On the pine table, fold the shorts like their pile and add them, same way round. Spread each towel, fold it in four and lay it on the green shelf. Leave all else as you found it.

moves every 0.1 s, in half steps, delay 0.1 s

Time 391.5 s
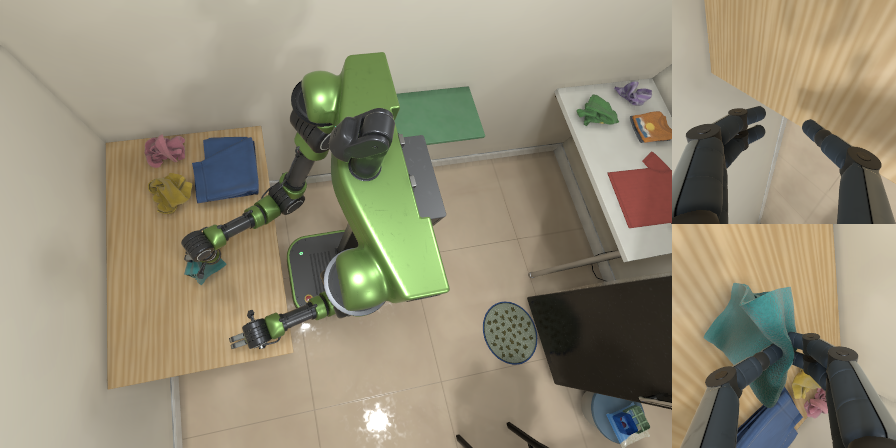C572 R398832316442581504419442507002t500491643i512510646m488509646e482797367 L444845244441579481574562525040t500529646i512472647m488472647e543801284

hold
hold
hold
hold
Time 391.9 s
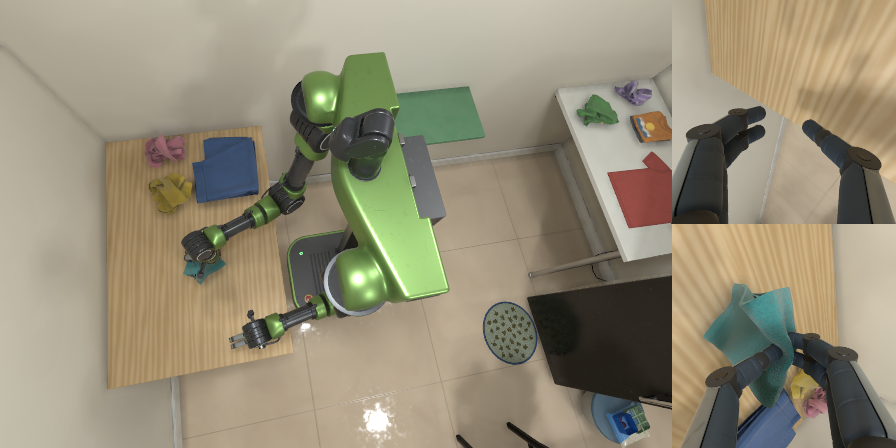C572 R398831316442581505419442506002t500491643i512510646m488509646e482797367 L444845244441579481574562525040t500529646i512472647m488472647e543801284

hold
hold
hold
hold
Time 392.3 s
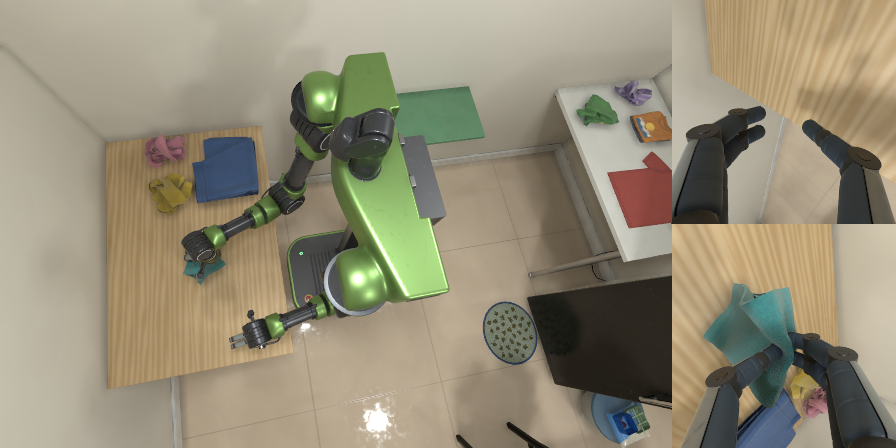C572 R398831316442581505419442506002t500491643i512510646m488509646e482797367 L444845244441579481574562525040t500529646i512472647m488472647e543801284

hold
hold
hold
hold
